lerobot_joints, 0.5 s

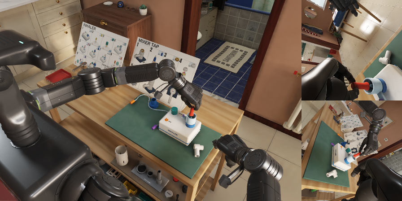R joints 39 88 -39 106 124 -47 -67, 433 -359 202, 34 11 -93, 39 89 25, 37, tips 15 11 125, 15 82 125, 7 43 74, -10 40 66, -22 39 60. L joints 82 -2 -72 54 79 -57 -45, 593 -148 196, 39 0 -92, 0 100 0, 4, tips 15 -33 124, 16 -60 126, 6 -44 66, -10 -42 58, -22 -40 53. Torso joints 335. Base. Camera -96 -452 883, 59 46 -66, 61 -79 -1
{"right_j1.pos": 38.5, "right_j2.pos": 87.6, "right_j3.pos": -39.4, "right_j4.pos": 106.2, "right_j5.pos": 124.4, "right_j6.pos": -46.6, "right_j7.pos": -67.1, "right_grip.pos": 39, "right_thumb_x.pos": 14.8, "right_thumb_y.pos": 10.7, "right_thumb_z.pos": 124.5, "right_index_x.pos": 15.5, "right_index_y.pos": 82.4, "right_index_z.pos": 125.4, "right_middle_x.pos": 6.6, "right_middle_y.pos": 43.2, "right_middle_z.pos": 73.8, "right_ring_x.pos": -9.8, "right_ring_y.pos": 40.0, "right_ring_z.pos": 66.0, "right_little_x.pos": -21.5, "right_little_y.pos": 38.7, "right_little_z.pos": 59.9, "left_j1.pos": 82.1, "left_j2.pos": -2.4, "left_j3.pos": -72.0, "left_j4.pos": 54.4, "left_j5.pos": 79.2, "left_j6.pos": -57.0, "left_j7.pos": -45.4, "left_grip.pos": 4, "left_thumb_x.pos": 15.4, "left_thumb_y.pos": -32.8, "left_thumb_z.pos": 123.9, "left_index_x.pos": 16.2, "left_index_y.pos": -59.8, "left_index_z.pos": 125.6, "left_middle_x.pos": 6.4, "left_middle_y.pos": -43.9, "left_middle_z.pos": 66.2, "left_ring_x.pos": -10.1, "left_ring_y.pos": -42.0, "left_ring_z.pos": 58.5, "left_little_x.pos": -21.9, "left_little_y.pos": -40.4, "left_little_z.pos": 53.3, "t1.pos": 335.1, "forward.pos": 0.0, "left.pos": 0.0, "turn_left.pos": 0.0}

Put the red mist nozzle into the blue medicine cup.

{"right_j1.pos": 38.6, "right_j2.pos": 87.6, "right_j3.pos": -39.4, "right_j4.pos": 106.2, "right_j5.pos": 124.4, "right_j6.pos": -46.7, "right_j7.pos": -67.1, "right_grip.pos": 39, "right_thumb_x.pos": 14.5, "right_thumb_y.pos": 10.7, "right_thumb_z.pos": 124.6, "right_index_x.pos": 15.5, "right_index_y.pos": 82.5, "right_index_z.pos": 125.4, "right_middle_x.pos": 6.7, "right_middle_y.pos": 43.6, "right_middle_z.pos": 73.2, "right_ring_x.pos": -9.9, "right_ring_y.pos": 40.0, "right_ring_z.pos": 66.0, "right_little_x.pos": -21.3, "right_little_y.pos": 38.6, "right_little_z.pos": 59.9, "left_j1.pos": 83.1, "left_j2.pos": -2.4, "left_j3.pos": -75.5, "left_j4.pos": 53.1, "left_j5.pos": 82.4, "left_j6.pos": -55.2, "left_j7.pos": -46.0, "left_grip.pos": 0, "left_thumb_x.pos": 16.1, "left_thumb_y.pos": -38.2, "left_thumb_z.pos": 122.3, "left_index_x.pos": 17.0, "left_index_y.pos": -53.8, "left_index_z.pos": 124.0, "left_middle_x.pos": 6.3, "left_middle_y.pos": -43.9, "left_middle_z.pos": 66.1, "left_ring_x.pos": -10.3, "left_ring_y.pos": -42.1, "left_ring_z.pos": 58.3, "left_little_x.pos": -21.6, "left_little_y.pos": -40.4, "left_little_z.pos": 53.2, "t1.pos": 334.9, "forward.pos": 0.0, "left.pos": 0.1, "turn_left.pos": 0.0}
